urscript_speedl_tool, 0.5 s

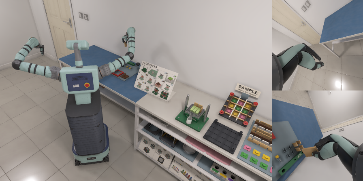R -96 893 2071, 13 96 26, -88 -1 48, 3, tips 13 32 104, 21 47 105, 5 47 106. L -948 928 1812, 0 100 0, 8 0 -100, 1, tips 13 -29 104, 13 -49 105, 6 -37 62. Base. Camera 1240, 2 61 79, 100 -3 0

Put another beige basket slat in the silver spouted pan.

speedl(in_tool([0.001, -0.005, -0.002, 0.00, 0.00, 0.00]), a=5) # right
rq_move(255) # right
set_thumb([0.000, 0.000, 0.000]) # right
set_index([-0.002, -0.003, 0.000]) # right
set_middle([0.000, 0.000, 0.000]) # right
speedl(in_tool([0.003, 0.004, -0.003, 0.00, 0.00, 0.00]), a=5) # left
rq_move(252) # left
set_thumb([0.000, 0.000, 0.000]) # left
set_index([0.000, 0.000, 0.000]) # left
set_middle([0.000, 0.000, 0.000]) # left
set_base([-0.159, -0.092, -0.214])
